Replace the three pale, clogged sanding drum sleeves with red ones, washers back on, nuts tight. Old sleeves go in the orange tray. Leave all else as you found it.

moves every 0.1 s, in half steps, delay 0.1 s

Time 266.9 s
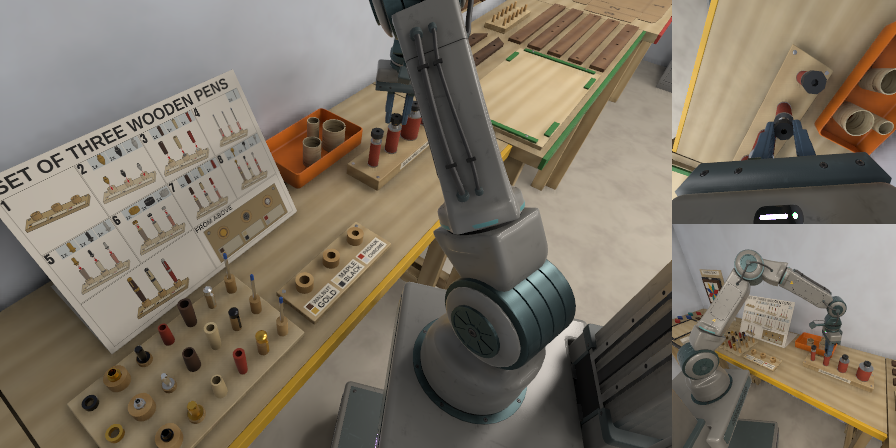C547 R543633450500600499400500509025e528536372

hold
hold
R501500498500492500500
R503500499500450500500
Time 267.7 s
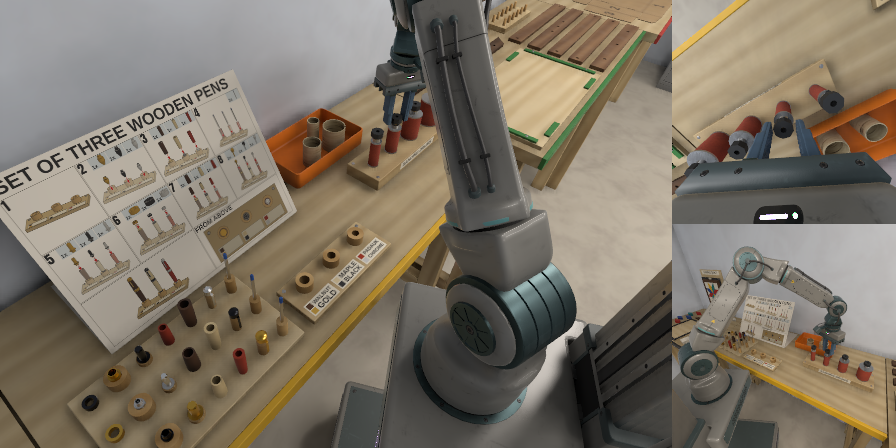C547 R543632450500600500416500445033e533534372

R500500500500374500500
R503500499500374500500
R500500500501374498500
R500500500501376498500
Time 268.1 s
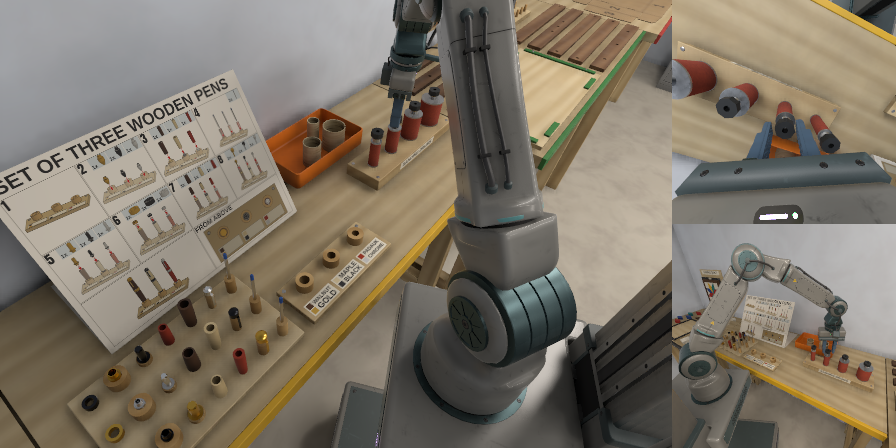C547 R543632450500600500491500400033e540532372

R500500500498376499500
R503500499498374499500
R500500500500374500500
R498500499500374500500e540496503
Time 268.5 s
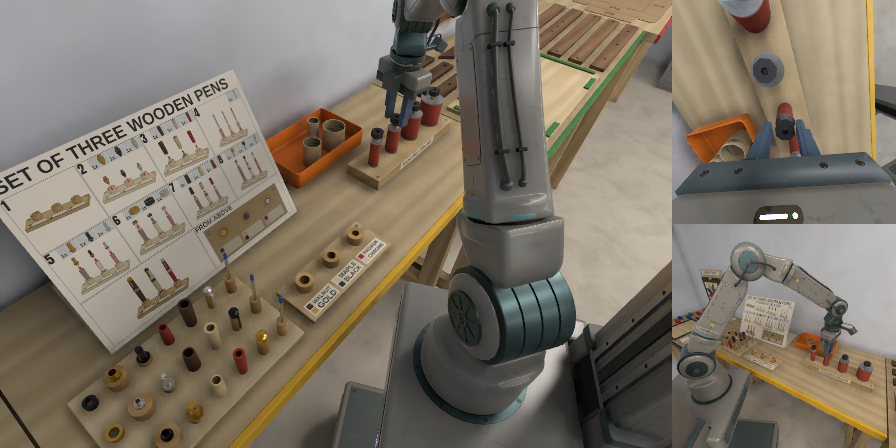C547 R543632450500600500572500431033e546531373

R498500499500374500500
R500500500501374498500
R500500500501374498500
R500500500500374500500
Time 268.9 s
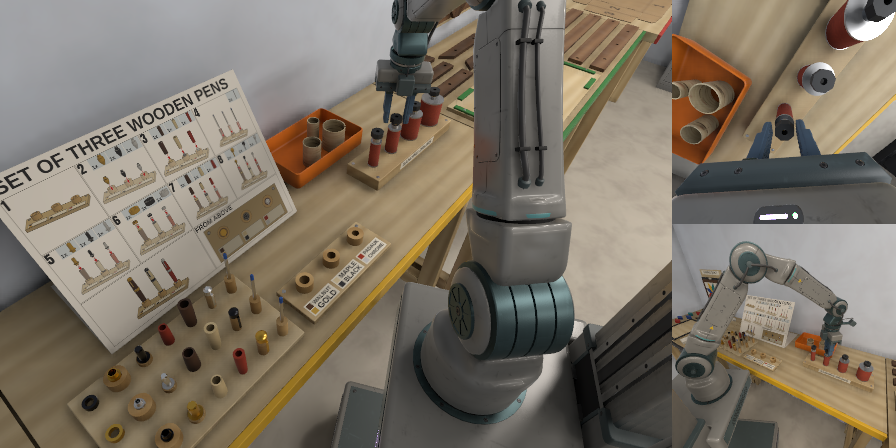C547 R543632450500600500599500513033e554530373

R500500500498376499500
R500500500500376500500
R498500499501374498500
R501500498501374498500e539504505
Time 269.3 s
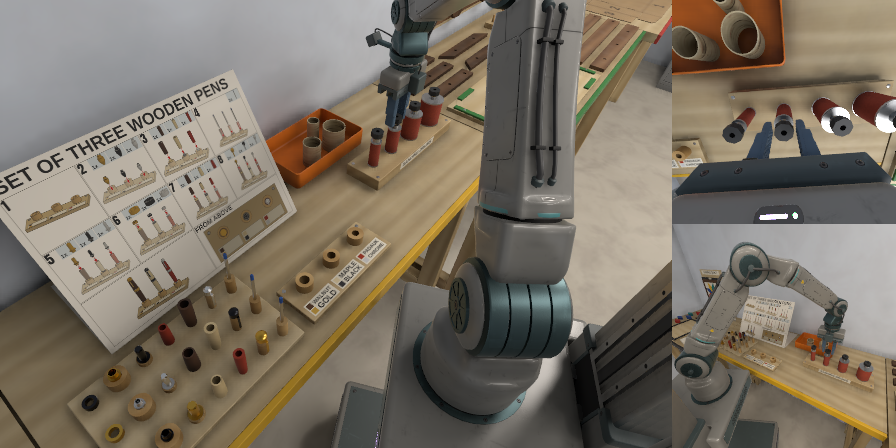C547 R543632450500600500552500586033e560531374

R501500498500374500500
R503502499498374499500
R502500501500374500500
R500500500500374500500
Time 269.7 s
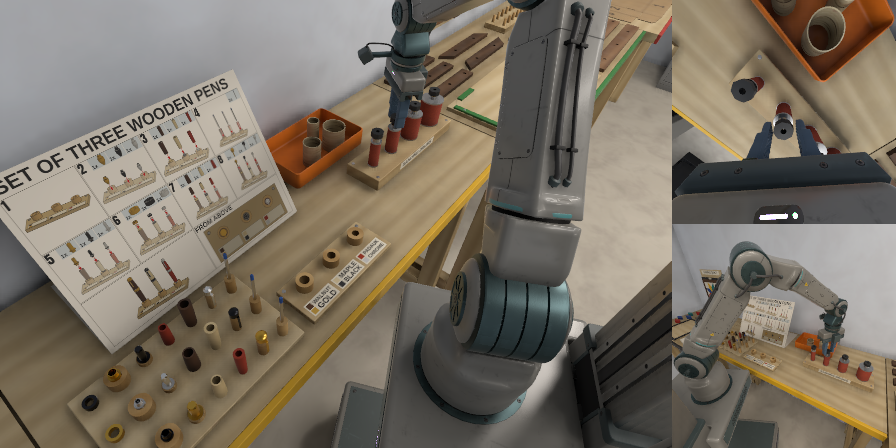C547 R543632450500600500465500594033e568532375

R501500498500376500500
R500502500500376500500
R500500500500382500500
R500500500500424500500e526512507
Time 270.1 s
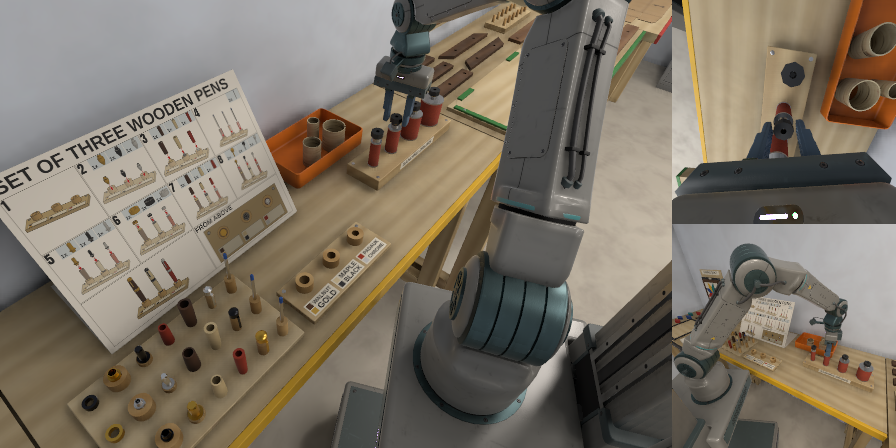C547 R543632450500600500405500532033e574534377

R498500499500470500467
hold
R498500499500500500500
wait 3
R498500499500550500500
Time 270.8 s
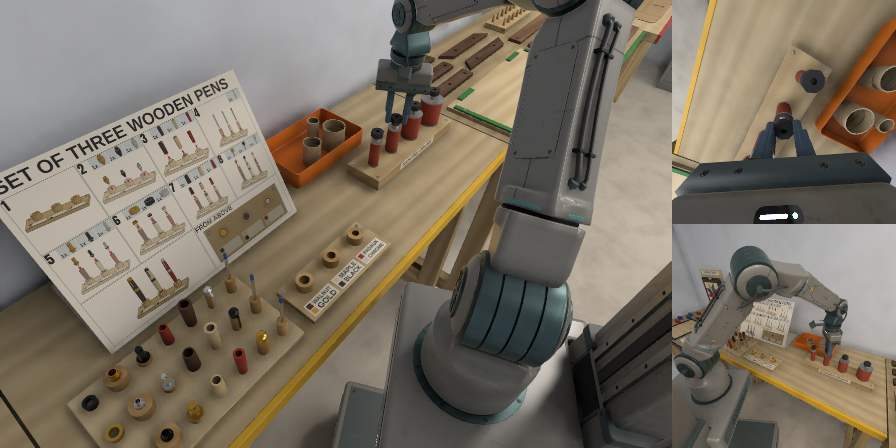C547 R543632450500600500400500509025e578535378

R498500499500600500500
R498500499500624500500
R497500501500624500500
R497500501500626500500
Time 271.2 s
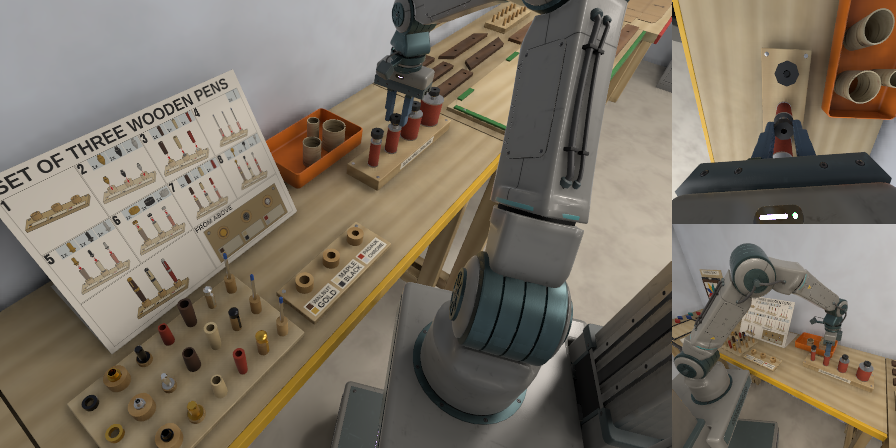C547 R543632450500600500420500560025e573533376

R497500501502626501500
R497500501502626501500
R496498502500626500500e470494496
R496498502502626501500
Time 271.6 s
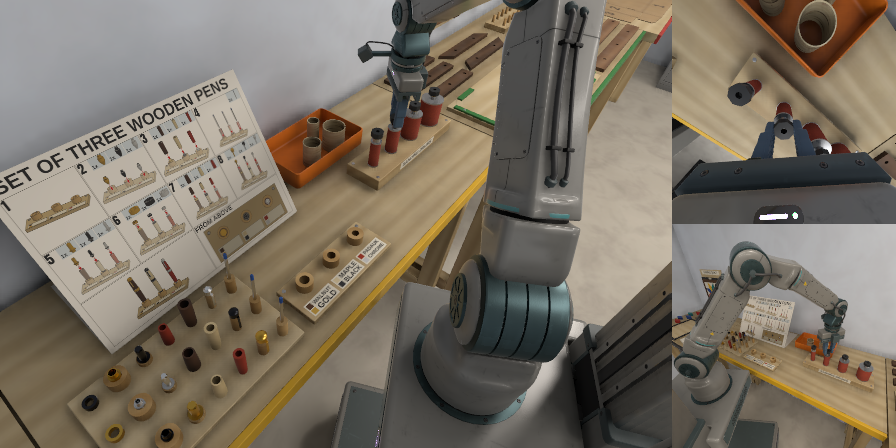C547 R543632450500600500497500600025e565531375

R496498502502626501500
R496498502502626501500
R496498502502626501500
R498498503502626501500
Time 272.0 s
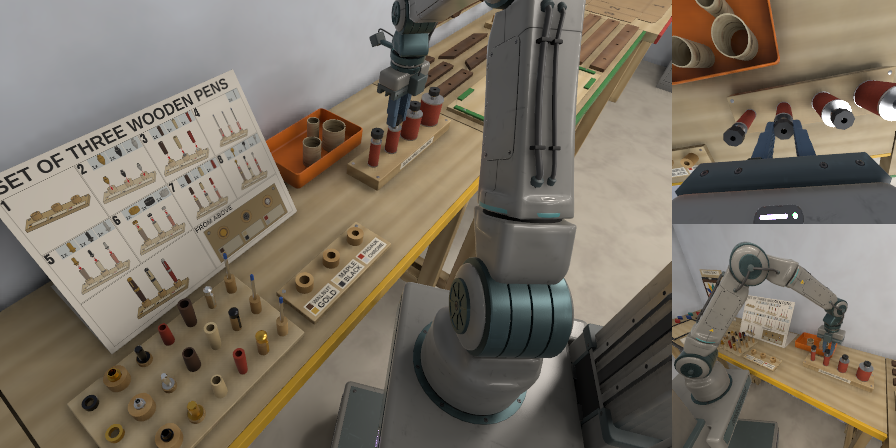C547 R543632449500600500577500564025e558530374

R498498503502626501500
R498498503502626501500
R500498504502626501500e474502496
R500498504502626501500
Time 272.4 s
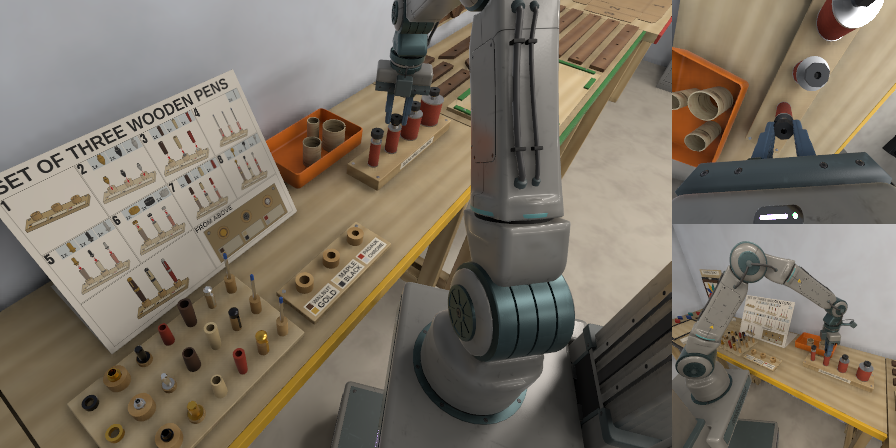C547 R543632449500600499598499480025e551530373

R500498504502626501500
R500498504502626501500
R500498504502626501500
R500498504502626501500
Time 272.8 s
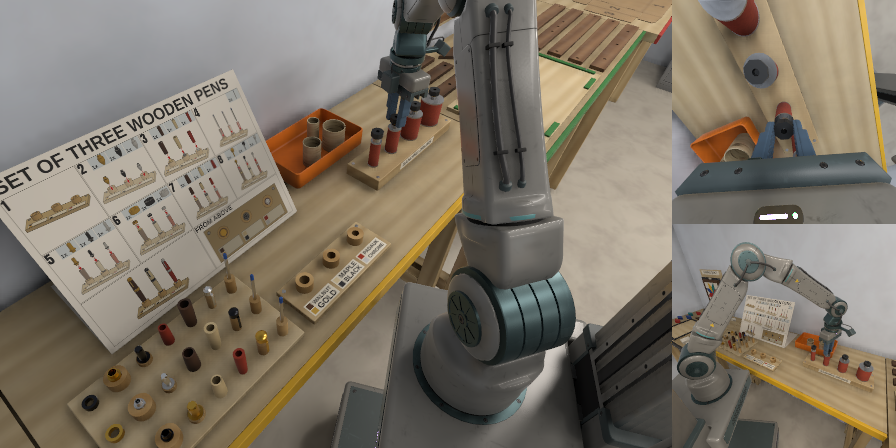C547 R543633449500600499545499411025e545531373

R501498503502626501500
R499498502502626501500
R499498502502626501500
R499498502500626500500e469508498
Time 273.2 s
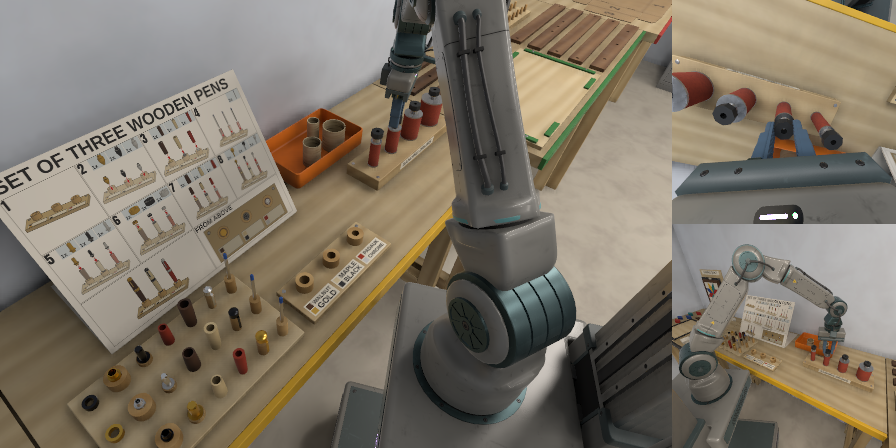C547 R543633449500600499459499409025e537533372

R499498502500626500500
R499498502500626500500
R497498501500616500500
R497496501502574501500e467514497
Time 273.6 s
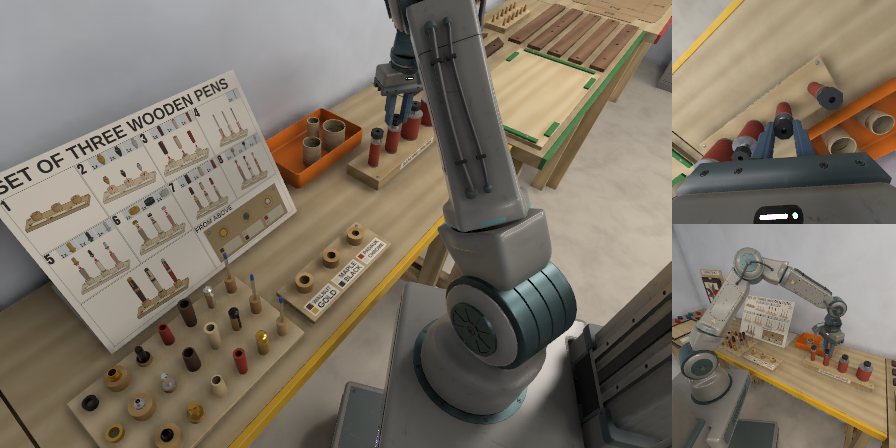C547 R543633450500600499403500476025e530535372

R497496501502530501510
R497496501500506500508
R500498500500492500500
R502502501500450500500
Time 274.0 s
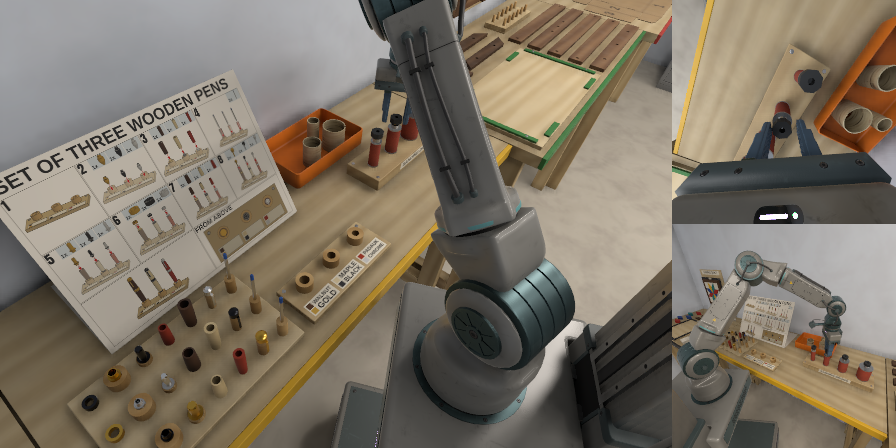C547 R543632450500600500400500509033e526537371

R501502498500404500500
R503500499500380500500
R503500499501374498500
R502500501501374498500
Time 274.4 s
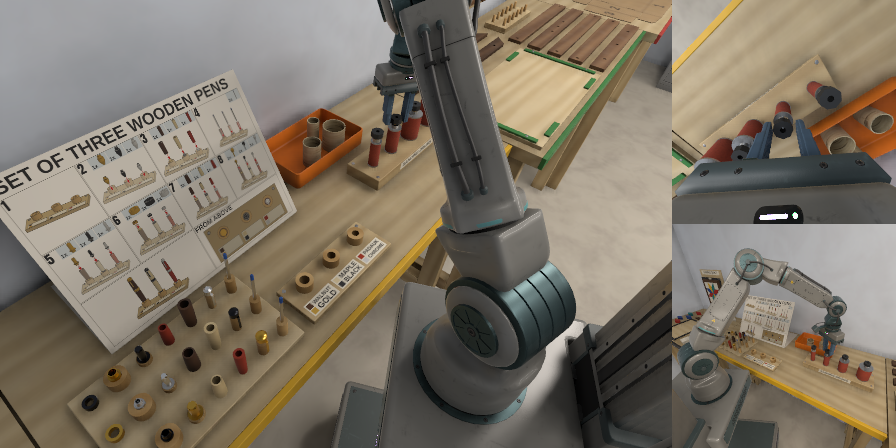C547 R543632450500600500411500455033e531535372

R500500500500374500500
R500500500500374500500
R500500500500374500500
R501498498501374498500e541490501
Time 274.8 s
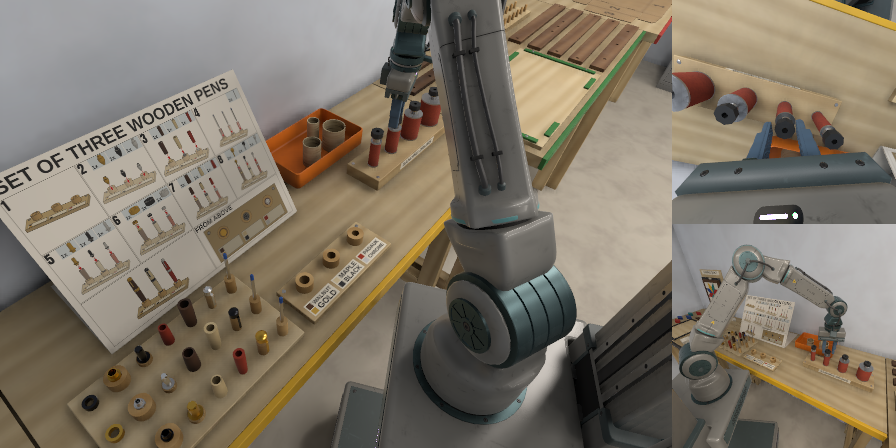C547 R543633450500600500480500402033e538533372

R500500500501374498500
R500500500500376500500
R500500500498376499500
R500500500501374498500
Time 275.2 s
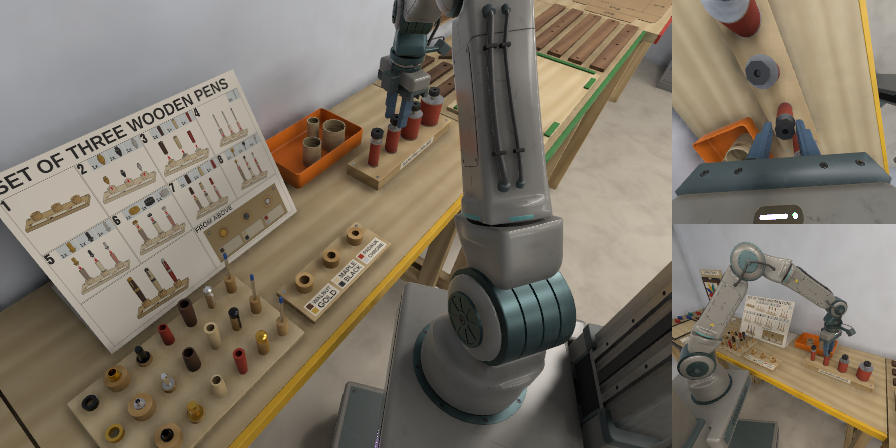C547 R543632450500600500564500423033e546531372

R501500498501374498500
R499500497500374500500
R500500500498374499500
R499500502500374500500
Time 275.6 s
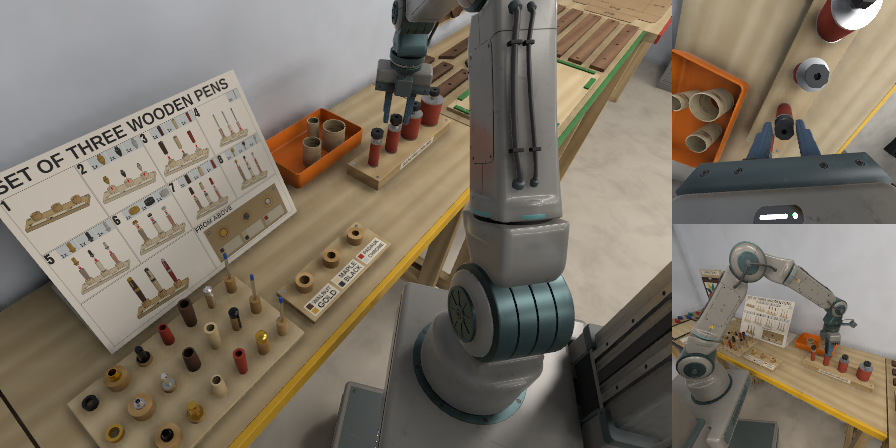C547 R543632450500600500600500502033e552530373

R500500500501374498500e538500507
R501500498501374498500
R500500500500376500500
R500502500498376499500
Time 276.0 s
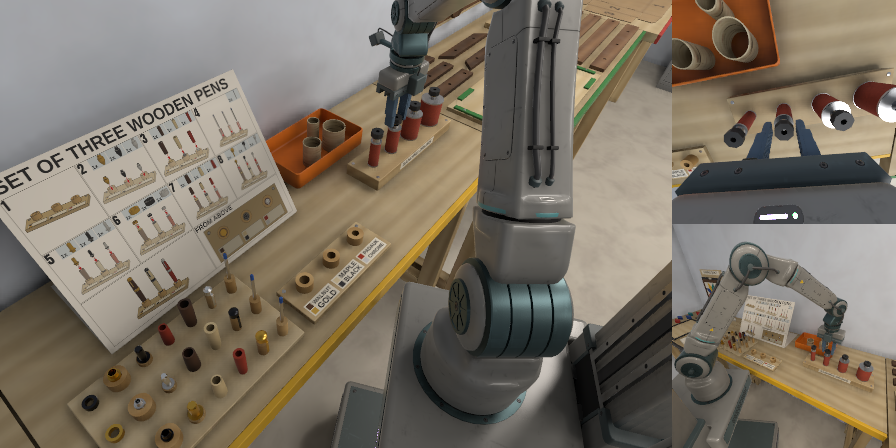C547 R543632450500600500560500580033e560530374

R500500500500374500500
R501500498500374500500
R501500498500374500500
R500500500501374498500
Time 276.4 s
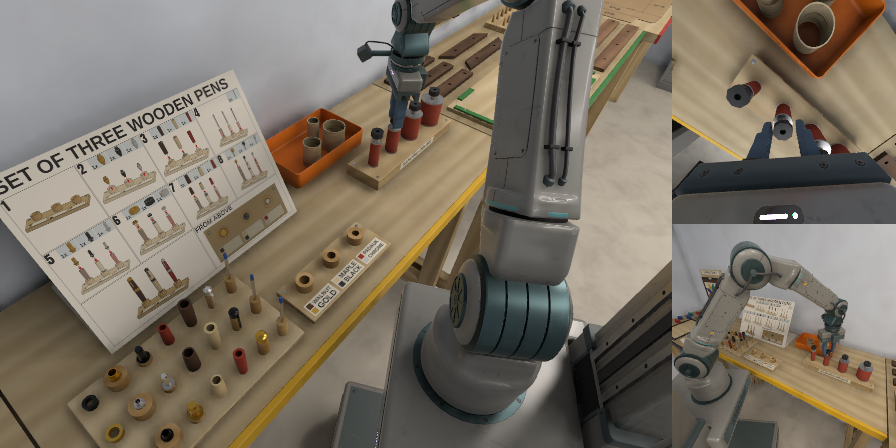C547 R543632450499600500476500597033e566531375

R500500500501374498500e540512508
R500500500500374500500
R500500500500384500500
R500500500500424500500
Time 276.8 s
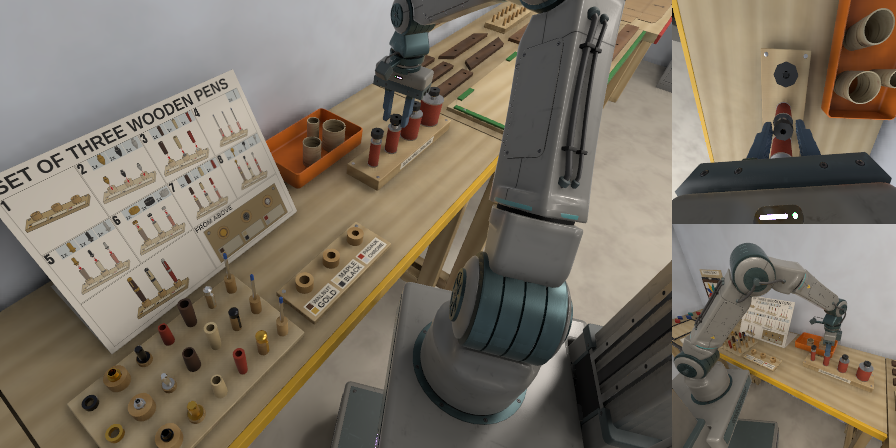C547 R543632450500600500409500541033e574534377

R500500500500470500467
R500500500
hold
hold
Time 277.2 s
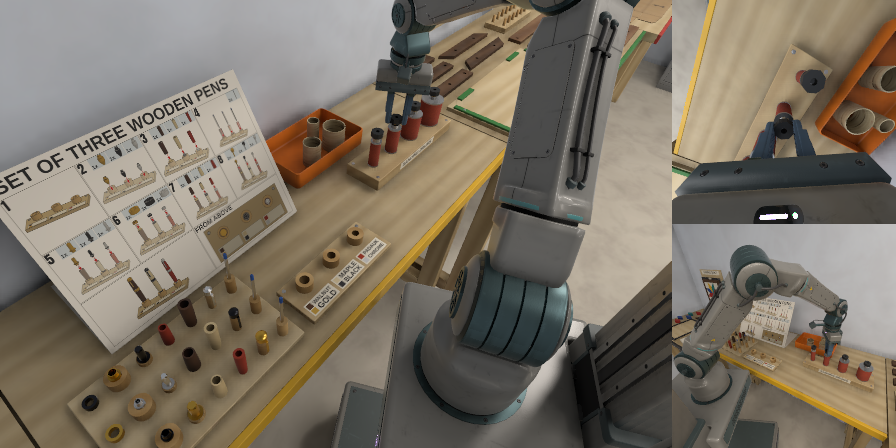C547 R543632450500600500400500509025e577535377

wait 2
R498500499500550500500
R498500499500600500500
R498500499500624500500
R497500501500624500500
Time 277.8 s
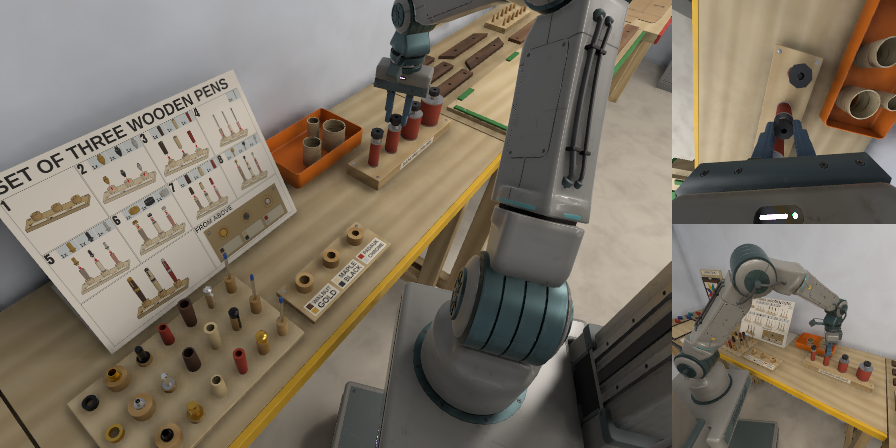C547 R543632450500600500409500542025e574534377

R497500501502626501500
R497500501502626501500
R497500501502626501500
R496500502502626501500
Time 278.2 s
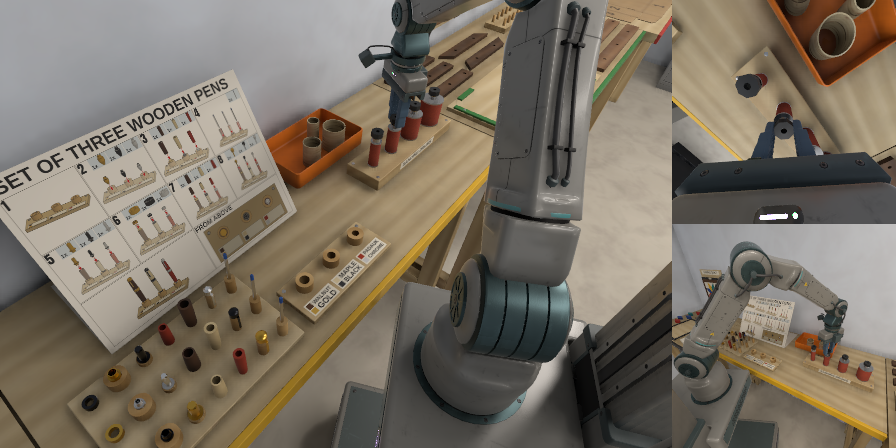C547 R543632450500600500475500597025e566532375

R496500502502626501500e473496495
R496500502502626501500
R496498502502626501500
R496498502502626501500
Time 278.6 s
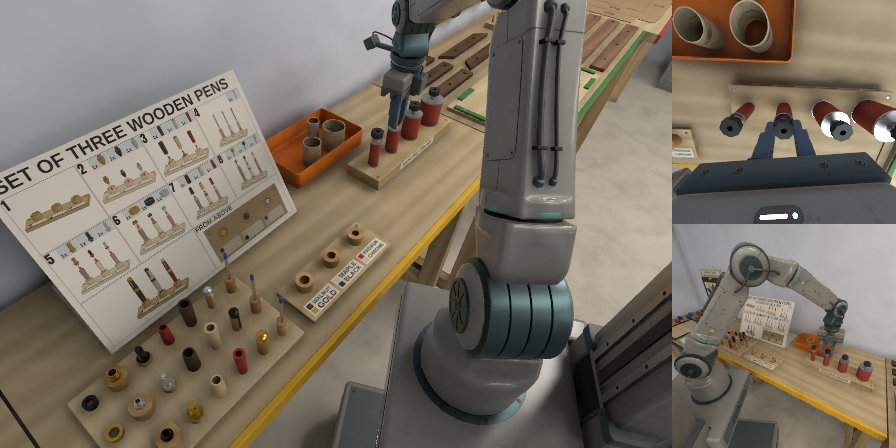C547 R543633449500600499560500580025e559531374

R498498503502626501500
R498498503502626501500
R498498503502626501500
R500498504502626501500
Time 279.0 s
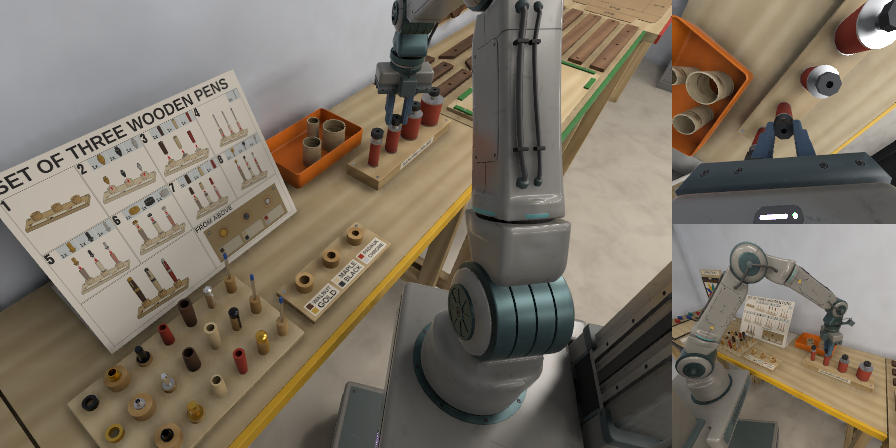C547 R543633449500600499600500502025e552530373

R500498504502626501500
R500498504502626501500
R500498504502626501500e472504497
R500498504502626501500
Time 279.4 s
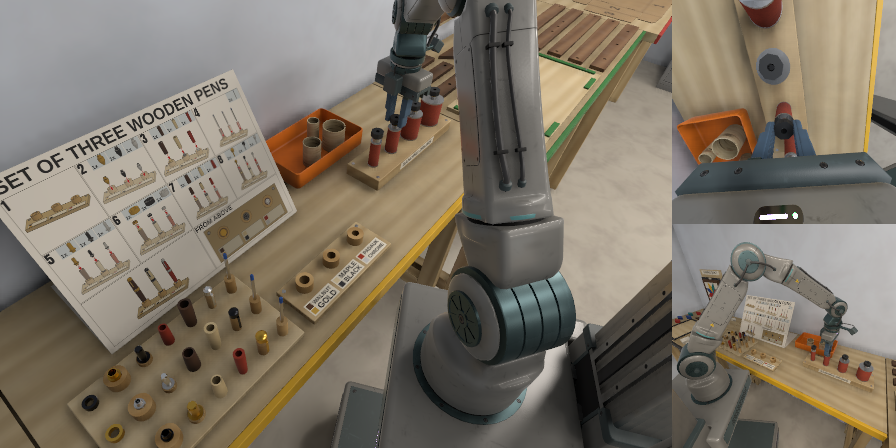C547 R543633449500600499564499423025e545531373

R500498504502626501500
R501498503502626501500
R499498502502626501500
R499498502500626500500
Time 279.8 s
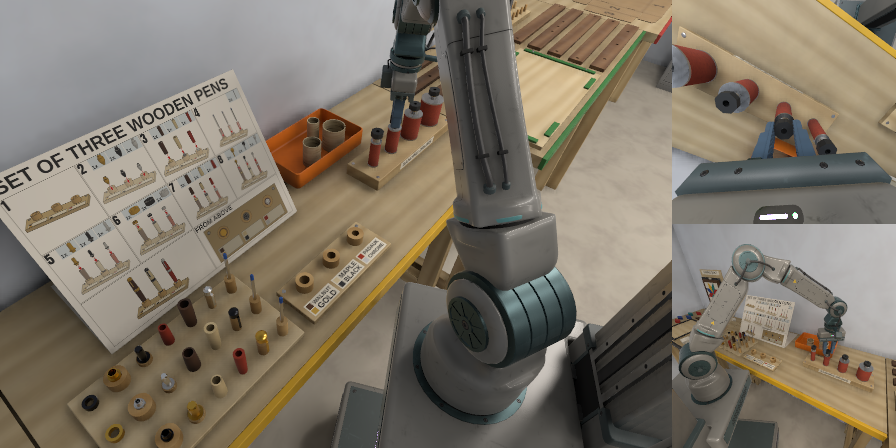C547 R543633449500600499480499402025e538533372

R499498502500626500500
R499498502500626500500
R499498502500626500500e468512499
R497498501500616500500
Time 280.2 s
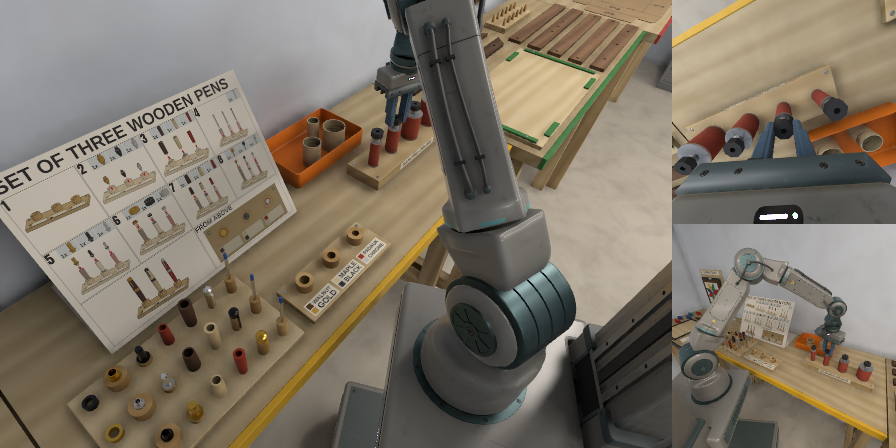C547 R543633450500600499411500455025e530536372

R497498501502576501500
R497498501502530501510
R497498501502504501508
hold
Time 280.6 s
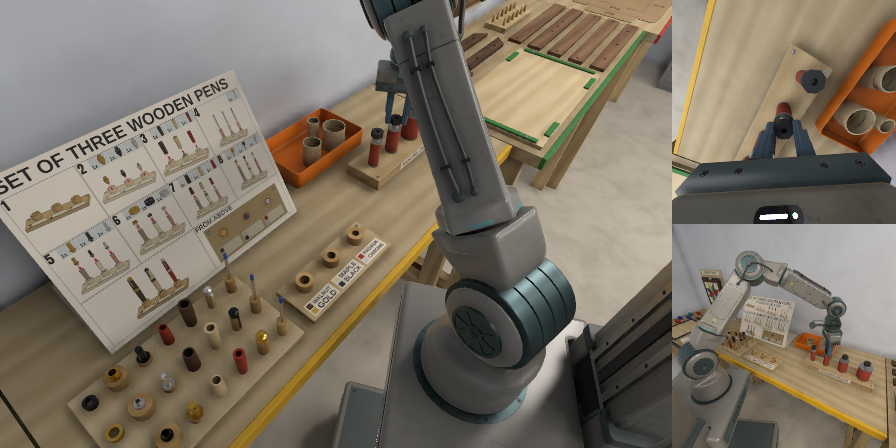C547 R543633450500600500400500509027e526537372

R500500500500500500500
R500500500500492500500
R500500500500452500500
R503500499500408500500
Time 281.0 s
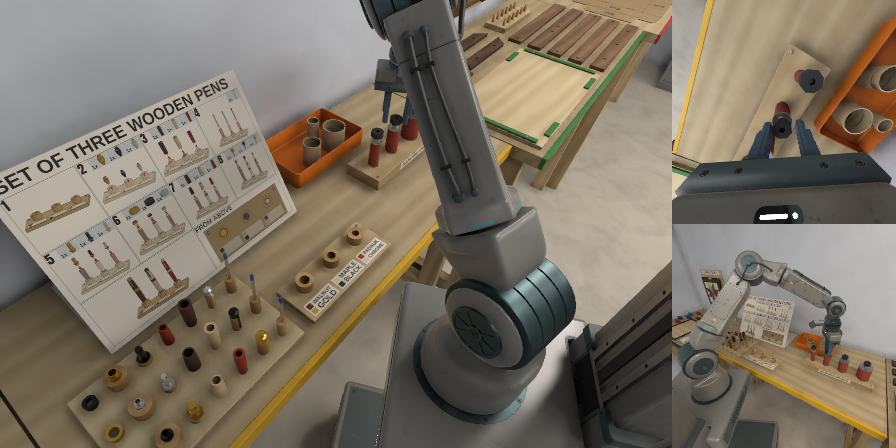C547 R543633450500600500400500507033e526537371

R504500500500384500500
R503500499501378498500
R500500500501376498500
R498500499501378498500
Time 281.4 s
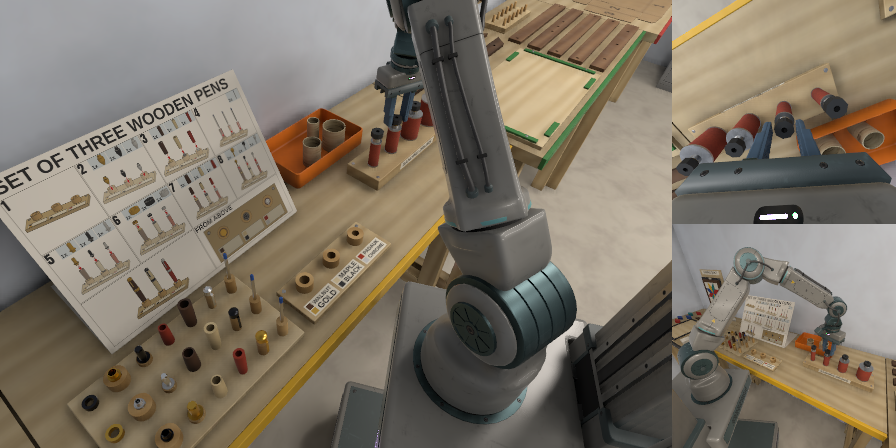C547 R543633450500600500421500438033e533534372

R500500500498378499500
R500500500498378499500
R500498500500378500500
R501500498500378500500
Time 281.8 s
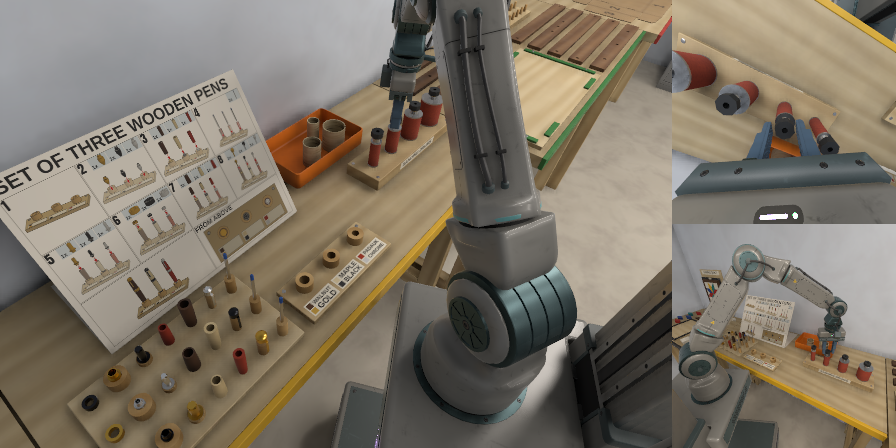C547 R543633450500600499497499400033e539532372

R501500498500378500500
R500500500501378498500e540494503
R500500500501378498500
R500500500500378500500
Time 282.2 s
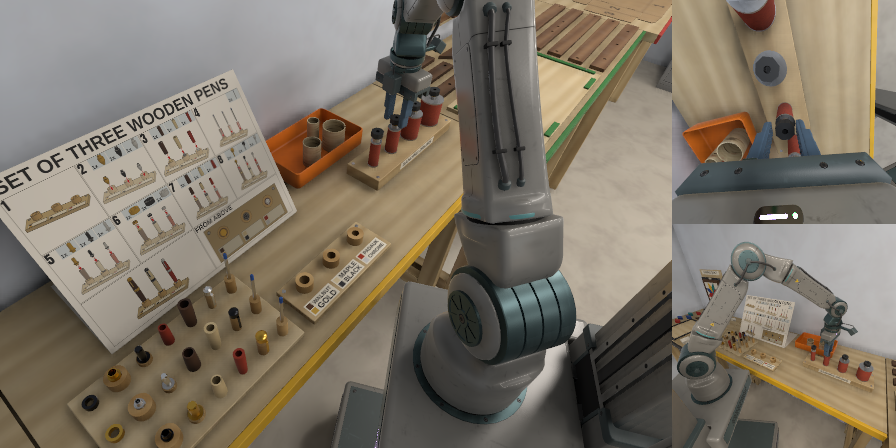C547 R543633450500600500575500434033e547531373

R500500500500378500500
R500500500500378500500
R500500500501378498500
R500500500499386497500
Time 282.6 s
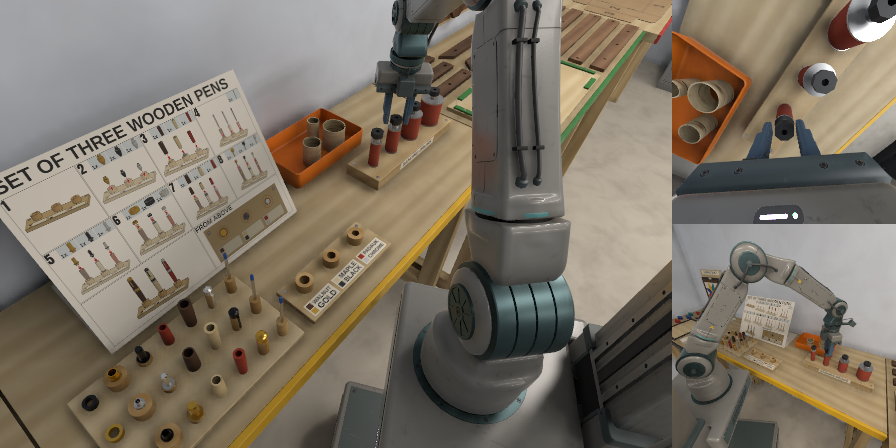C547 R543633450500600500599500515033e554530373

R500500500498426499500
R500500500500470500467
hold
hold
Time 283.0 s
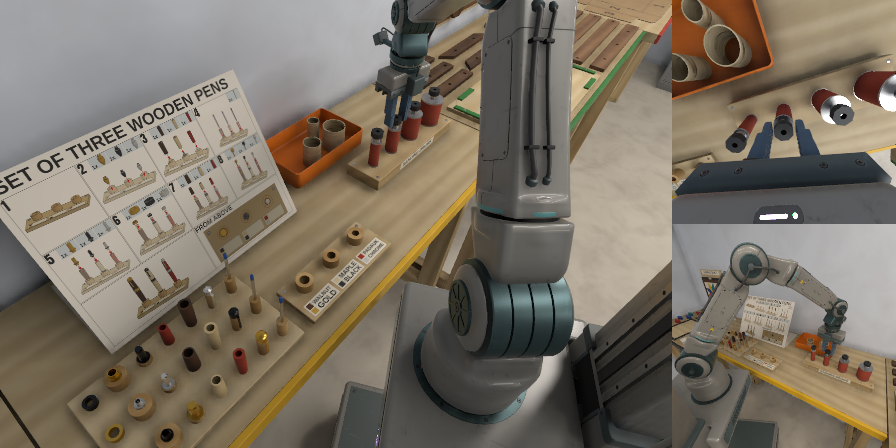C547 R543633450500600500576500564025e557530374

hold
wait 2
R501500498500548500500
R500500500500596500500
R500500500500618500500
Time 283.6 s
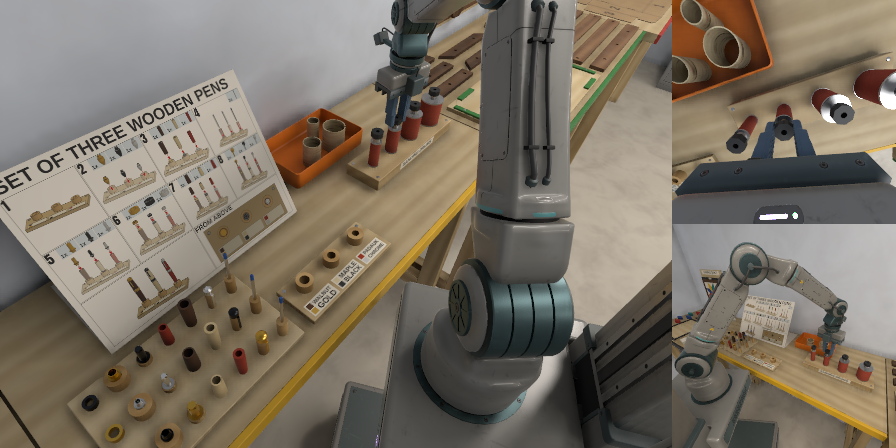C547 R543633450500600500583500555025e556530374

R500500500500620500500
R500500500501620503500e474502496
R498500499501620503500
R497500498501620503500
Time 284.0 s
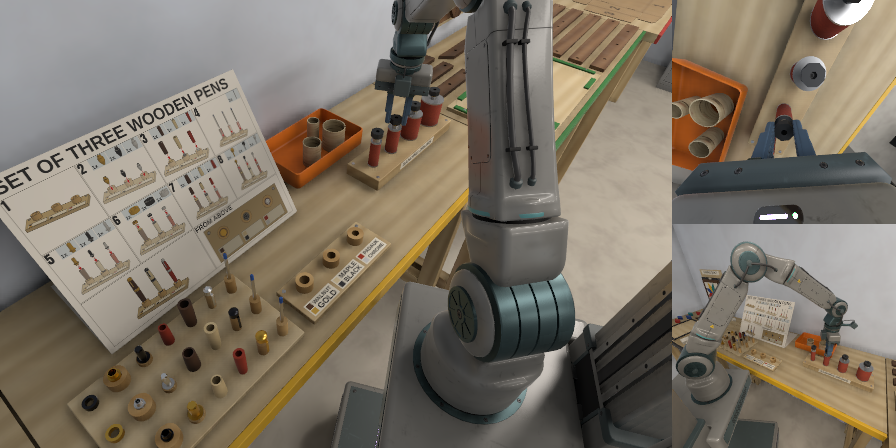C547 R543633450501600500596499474025e550531373

R496500500501620503500
R496500500501620503500
R496500500501620503500
R495500501502618501500e474504496
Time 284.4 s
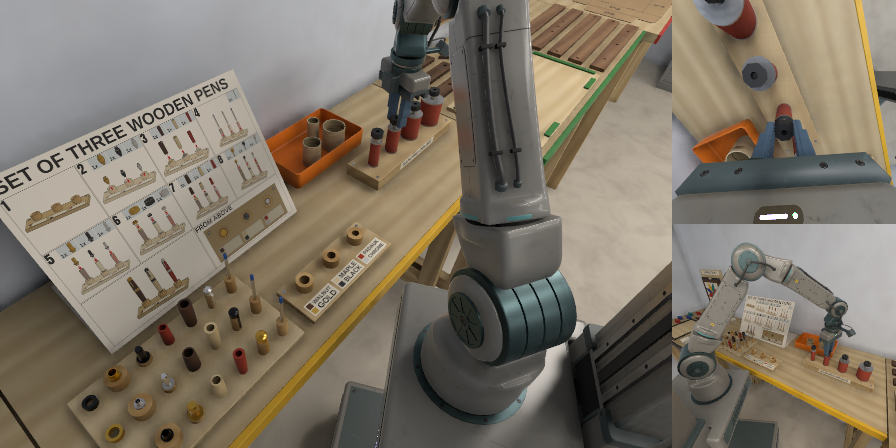C547 R544633450501600499543499410025e543532373

R495500501502618501500
R493500503502620501500
R493498503502614501500
R495498504502576501500
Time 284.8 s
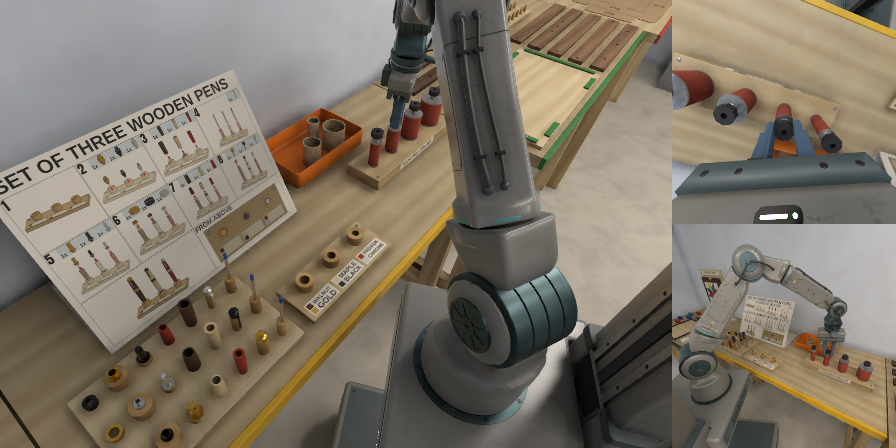C547 R544633449501600499463499407025e537533372

R499498502502534501500
hold
hold
R500498500500502500513
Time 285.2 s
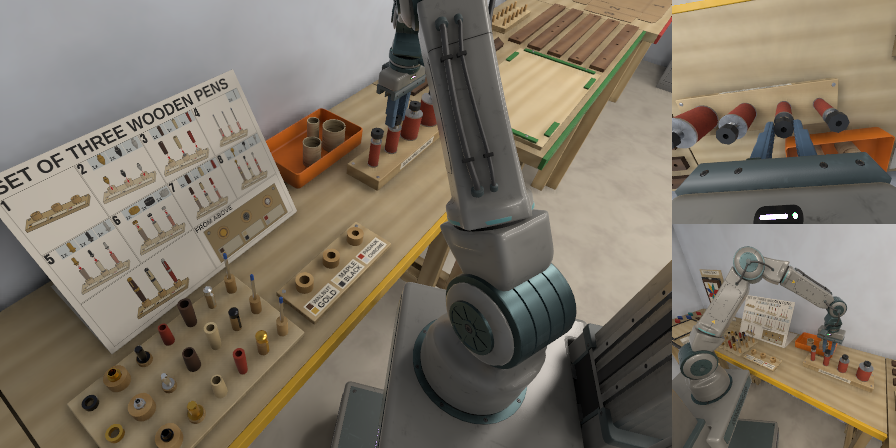C547 R543633450500600500434500424027e534534372

hold
hold
hold
hold
R501494498
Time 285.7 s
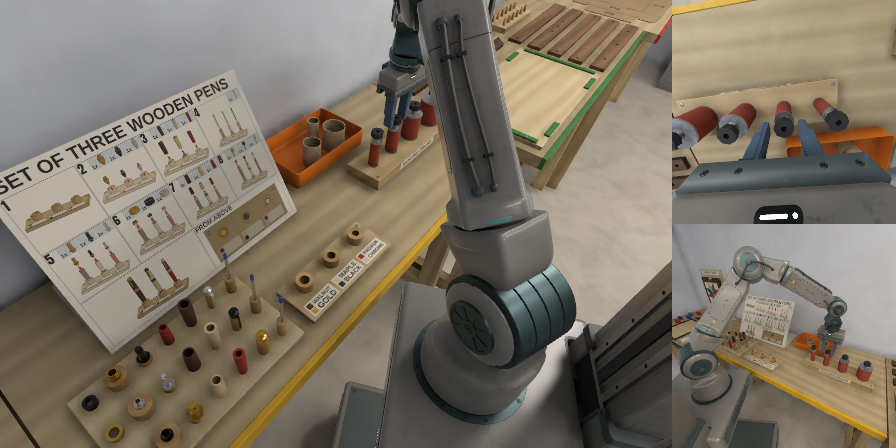C547 R543633450500600500434500425040e534534372

R501486498
R500476500
R506466501
R532450510
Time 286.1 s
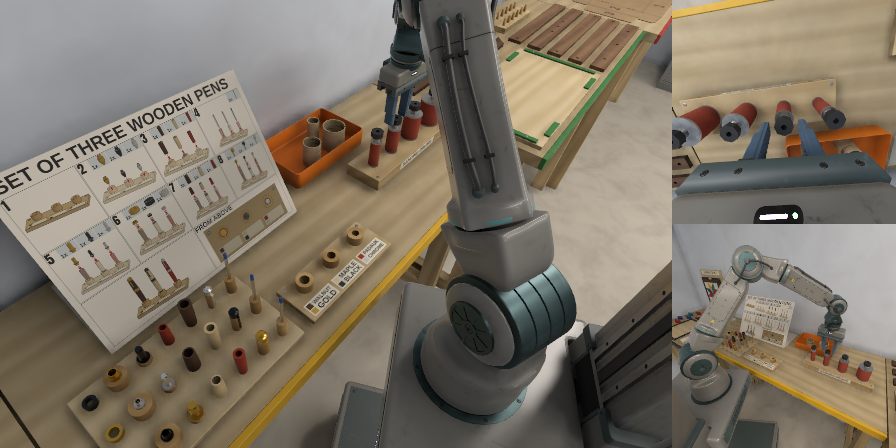C547 R543630450500600500434500425040e534533371

R563436519
R583434524
R588438527500500500540
R590442528500500500540
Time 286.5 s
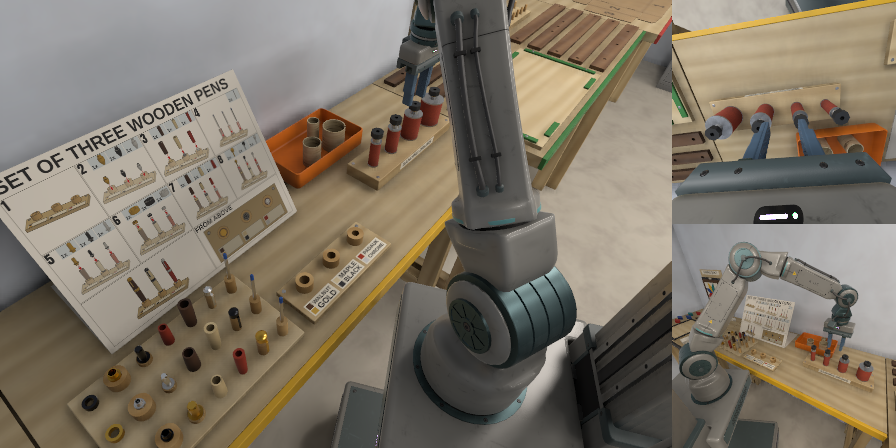C547 R554618453500600500434500425040e540531371

R589444527500500500540
R575454522500500500520
R558464516
R532480510
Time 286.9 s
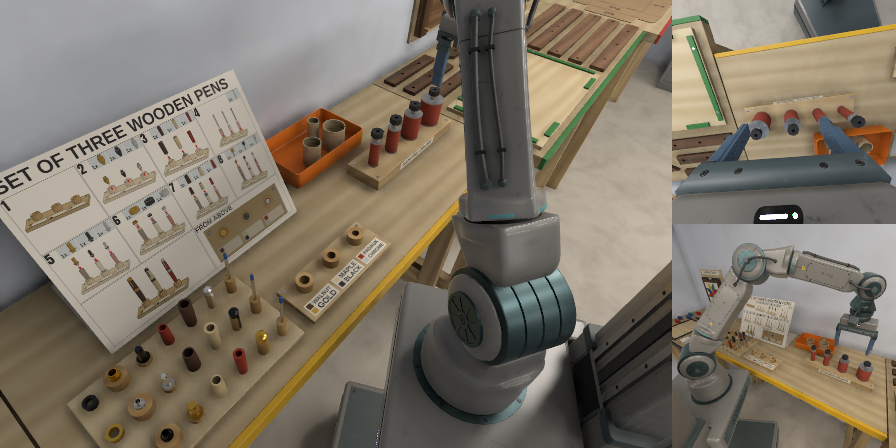C547 R571607459500600500434500425100e548533376

R511492504
hold
hold
hold
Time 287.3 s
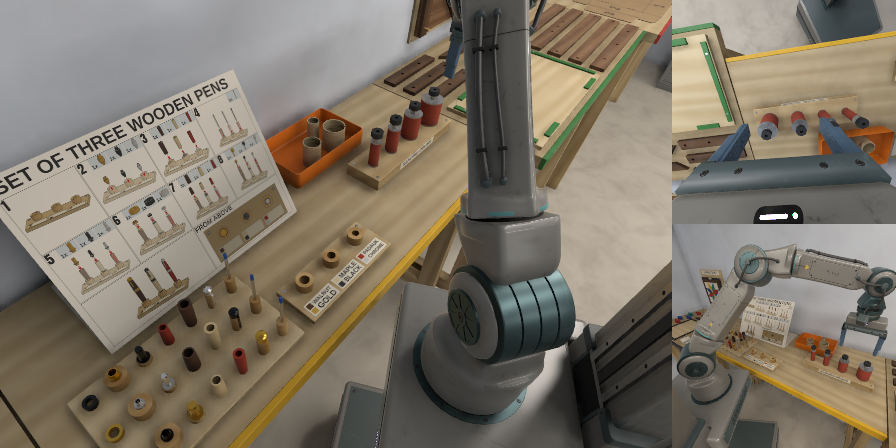C547 R575604460500600500434500425100e550534377

hold
hold
hold
R503500499
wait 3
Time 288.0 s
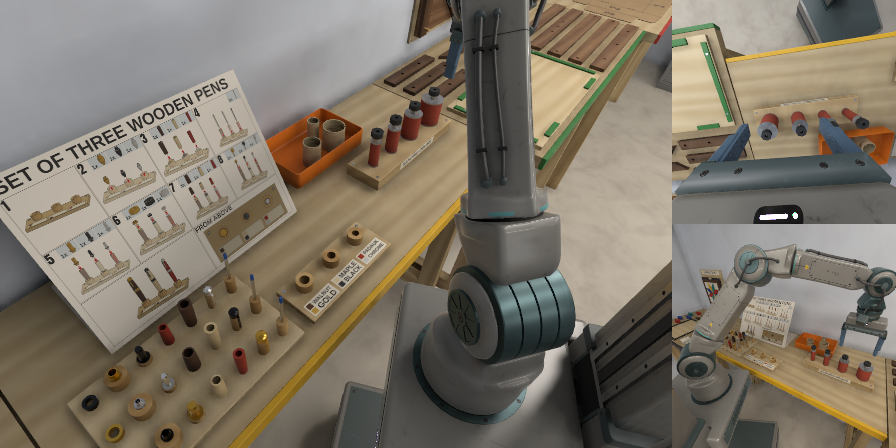C547 R576604460500600500434500425100e550534377

hold
hold
hold
hold
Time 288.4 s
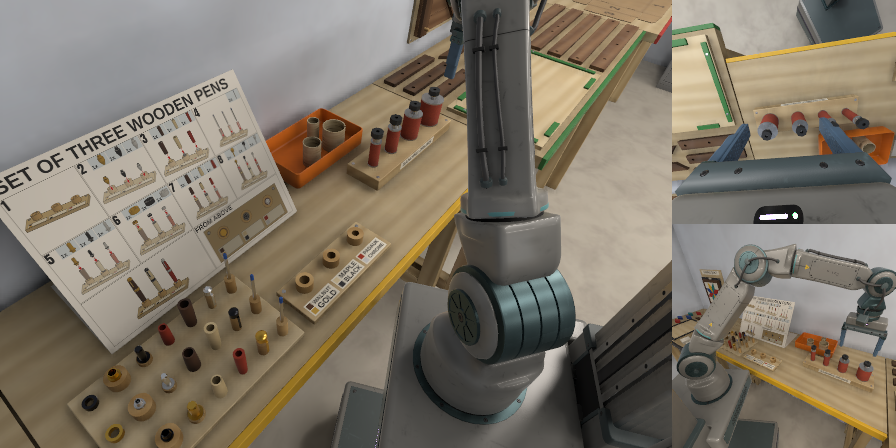C547 R576604460500600500434500425100e550534377

hold
